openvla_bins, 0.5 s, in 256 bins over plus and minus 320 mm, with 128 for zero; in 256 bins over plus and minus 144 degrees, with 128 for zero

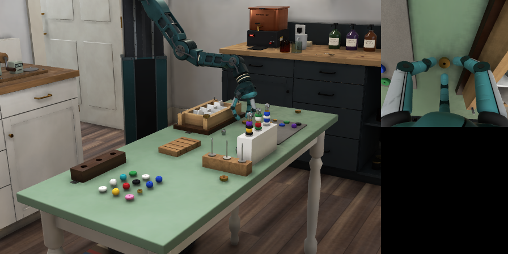R 242 -45 2151, 1 95 30, -57 -24 79, 39, tips 0 -28 152, 25 14 153, -24 14 152. Base. Camera 644, -2 -95 -30

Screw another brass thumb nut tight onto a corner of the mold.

128 134 130 128 128 128 51 128 130 128 126 127 128 130 127 128 128 128 128
